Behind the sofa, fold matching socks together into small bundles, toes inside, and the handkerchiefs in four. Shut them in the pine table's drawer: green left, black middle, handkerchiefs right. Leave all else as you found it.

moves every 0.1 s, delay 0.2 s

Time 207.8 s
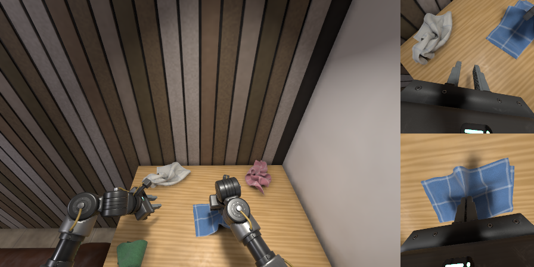C538 R523683349499598518600500508002e556642270 L455669350539578548557520421028e408640264 E500538

R501473502505503500500
R501473502505505501500
R501473502505508502500
R501474502505510502500
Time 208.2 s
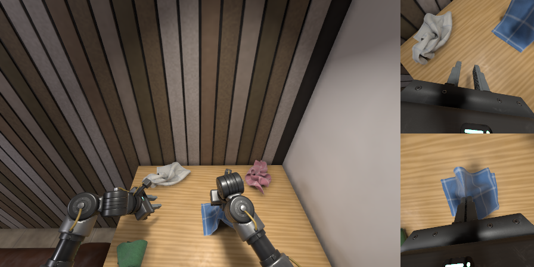C538 R523672350498597525600500505002e560642272 L455669350539578548557520421028e408640265 E500538

R502478502504510502500
R502484502503508502500
R500491500
R500497500
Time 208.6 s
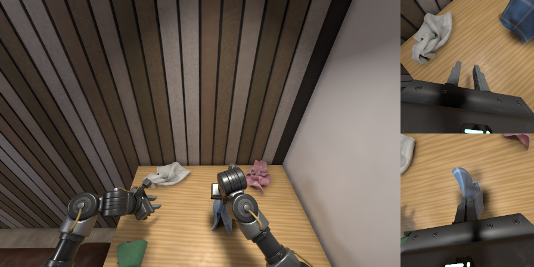C538 R524662351499595531600503492002e564640275 L455669350539578549557520421028e408640265 E500538

hold
hold
hold
hold
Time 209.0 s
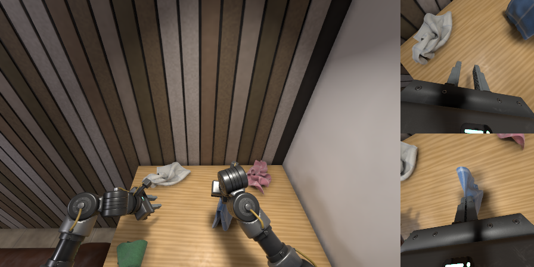C538 R524660351499595532599504490002e564640275 L455669350539578549557520421028e408640265 E500538

hold
hold
hold
hold
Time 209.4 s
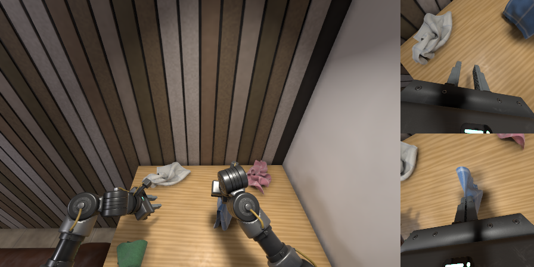C538 R524660351499595532599504490002e564640275 L455669350539578549557520421028e408640265 E500538

hold
hold
hold
hold
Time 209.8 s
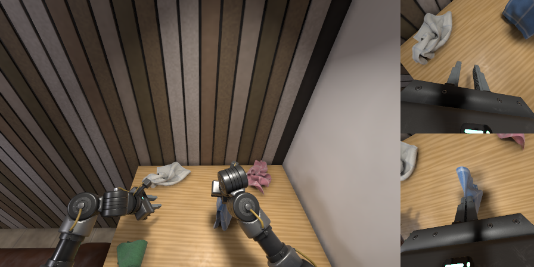C538 R524660351499595532599504490002e564640275 L455669350539578549557520421028e408640265 E500538

hold
R502499500501504501500
R504498500502508502500
R508496501502512504500
R510495501502515505500
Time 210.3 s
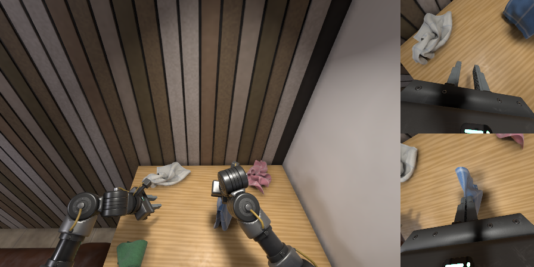C538 R524660351500594533599505485002e566640275 L455669350539578549557520421028e408640265 E500538

R512495501503517506500
R514496501503517506500
R516496501502517506500
R516497501501517506500
